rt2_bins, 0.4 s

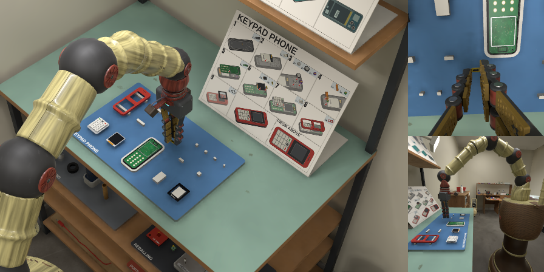R 684 194 63, 0 0 -100, -2 100 0, 13. Camera -156 -689 1502, 48 44 -76, 70 -71 3

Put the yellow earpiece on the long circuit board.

0 111 157 116 128 128 128 236
